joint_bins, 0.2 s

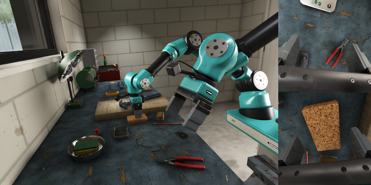R joints -9 52 76 -24 58 19, 750 -193 57, 0 0 -100, 6 -100 0, 94. L joints -5 22 109 -60 27 52, 687 297 241, 56 7 -82, 8 -100 -3, 94. Camera 849 689 441, -13 -95 -29, -98 16 -8

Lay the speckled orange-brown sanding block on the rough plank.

130 132 130 126 122 129 255 128 128 128 128 128 128 255
